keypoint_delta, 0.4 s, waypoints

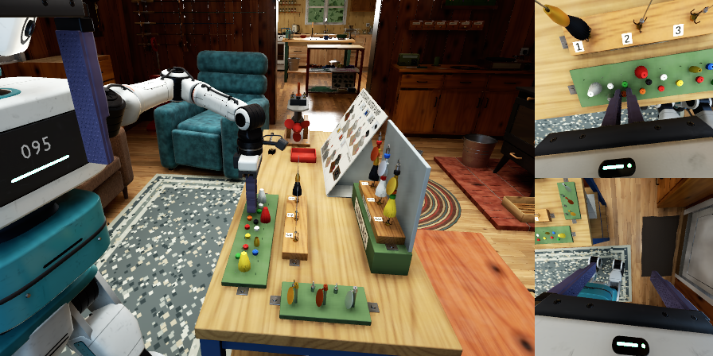R -185 119 243, 0 100 0, -29 0 -96, 128. L -44 487 832, 0 100 0, -9 0 -100, 12. Base. Camera 1318, 0 43 90, 100 0 0

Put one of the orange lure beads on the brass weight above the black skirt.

R500500500 L590367525500500513497500488
